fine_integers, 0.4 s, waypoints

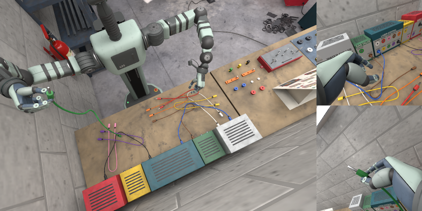R 443 -238 737, 27 96 -6, 96 -27 0, 2, tips 14 30 104, 14 52 105, 6 37 53, -8 37 46. L 414 290 253, -5 -59 -81, -100 9 0, 12, tips 12 -22 104, 13 -57 106, 5 -36 62, -8 -34 55. Base. Camera 732 -5 1092, -35 8 -93, 41 91 -8
44328,-23845,73700,-14575,-11104,-13714,184,1394,3034,10412,1359,5206,10529,566,3749,5302,-835,3651,4637,41408,28958,25305,17683,-19346,5785,1185,1237,-2219,10443,1275,-5694,10579,512,-3635,6207,-829,-3356,5508,0,0,0

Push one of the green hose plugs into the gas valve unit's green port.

44341,-23863,73673,-14575,-11094,-13725,0,1760,5629,9124,1781,2597,9225,564,3734,5328,-833,3655,4630,41394,28965,25304,17682,-19343,5782,1166,1255,-2182,10447,1266,-5664,10576,503,-3648,6274,-888,-3357,5509,5,0,2
